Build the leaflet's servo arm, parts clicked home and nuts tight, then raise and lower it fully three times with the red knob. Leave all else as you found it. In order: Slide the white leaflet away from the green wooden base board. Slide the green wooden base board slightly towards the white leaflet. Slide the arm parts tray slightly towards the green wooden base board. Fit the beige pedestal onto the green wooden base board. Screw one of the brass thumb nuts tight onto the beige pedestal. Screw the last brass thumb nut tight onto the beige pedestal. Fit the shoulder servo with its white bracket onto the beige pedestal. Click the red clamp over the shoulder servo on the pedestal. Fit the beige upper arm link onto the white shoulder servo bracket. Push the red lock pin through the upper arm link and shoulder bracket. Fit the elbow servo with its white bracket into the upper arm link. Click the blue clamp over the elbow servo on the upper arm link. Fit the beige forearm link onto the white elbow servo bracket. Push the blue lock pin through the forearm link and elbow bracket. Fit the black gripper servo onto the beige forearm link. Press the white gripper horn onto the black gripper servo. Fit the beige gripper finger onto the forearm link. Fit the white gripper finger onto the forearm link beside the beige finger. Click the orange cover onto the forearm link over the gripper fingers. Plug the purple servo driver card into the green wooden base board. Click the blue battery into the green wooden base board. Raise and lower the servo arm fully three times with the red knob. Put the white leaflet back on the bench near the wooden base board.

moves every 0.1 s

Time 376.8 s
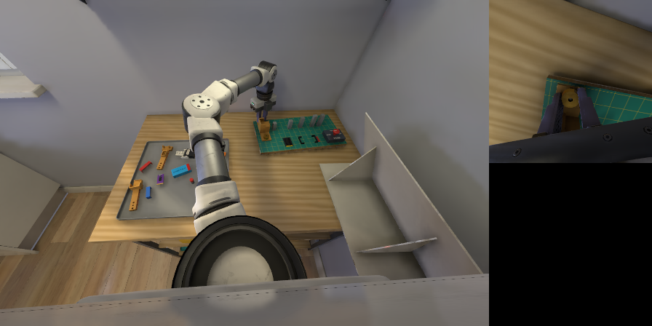C554 R521634412500600499589500545023e473567337 E497554

R499501500500560501500
R499501500500560501500
R499501500500561501500
R499501501500561501500
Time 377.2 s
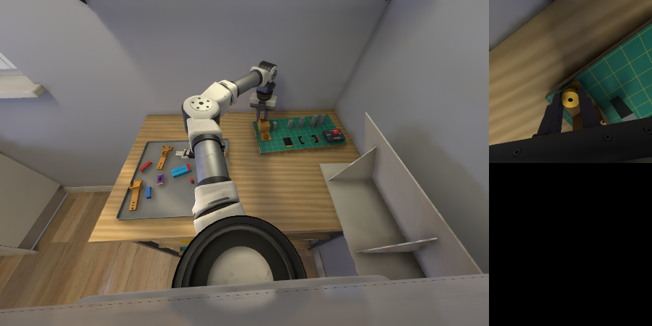C554 R521634412500600499593500462023e473568337 E497554

R499501501500560501500
R499501501500560501500
R499501501500560501500
R499501501500560501500
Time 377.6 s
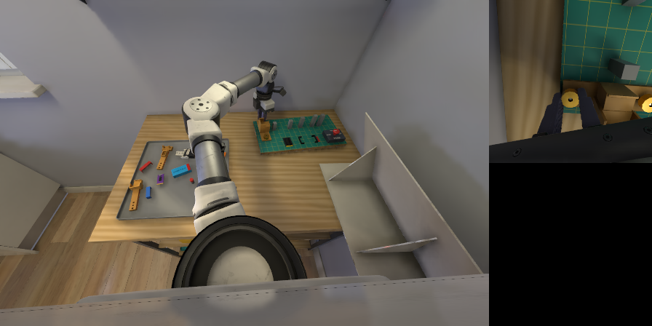C554 R521634412500600500534500406023e473569337 E497554

R499501501500560501500
R500501501500560501500
R500501501501560501500
R500501501501560501500
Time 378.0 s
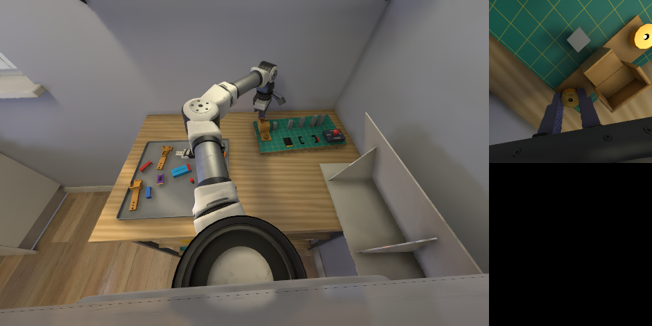C554 R522634412500600500452500412023e473570337 E497554

R500501501500561501500
R500501501500561500500
R500501501500560500500
R500501500500560501500
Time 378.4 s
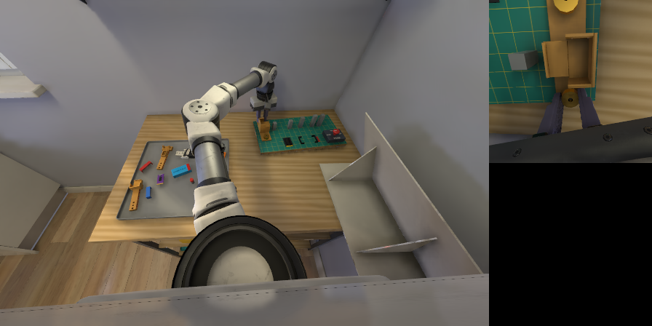C554 R522634412500600500402500478023e473570337 E497554

R500501500500560500500
R501501500500556500500
R500501500500537501500
hold
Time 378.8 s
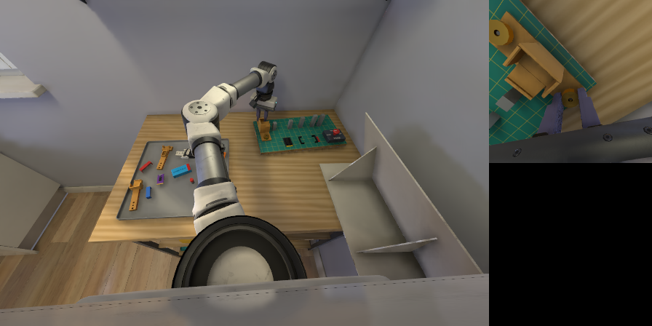C554 R522634412501600500409501541023e472571337 E497554

R500501500500503500500
hold
hold
R500501500500500500510
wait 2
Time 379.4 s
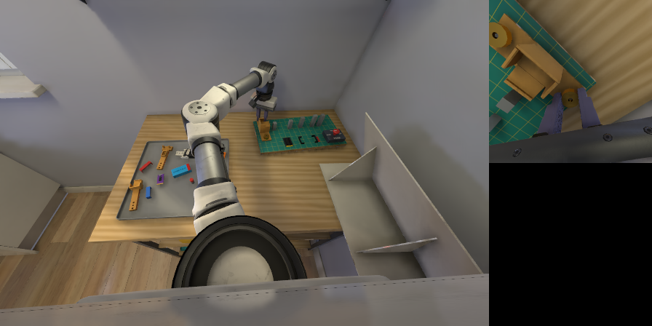C554 R522634412501600500409501542023e472571337 E497554

hold
hold
hold
R501499500500496500500
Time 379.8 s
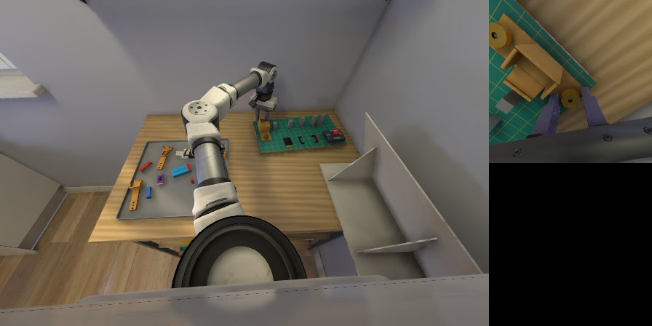C554 R522635412501600500409501541033e472571337 E497554

R501499501500476500500
R500499501500455500500
R499500501501443500500
R500500500501440500500
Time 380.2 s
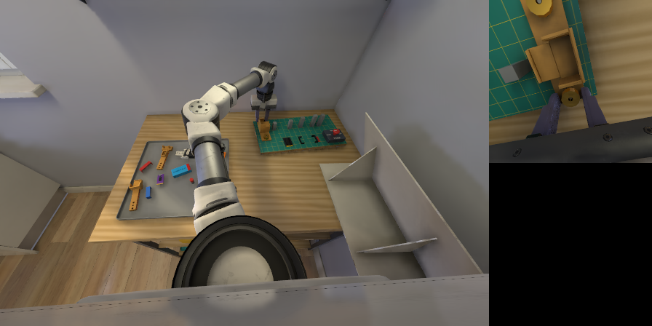C554 R522635412500600501402500481033e473570337 E497554

R500500500500440500500
R500500500500440499500
R499500500500440499500
R499500500500440500500
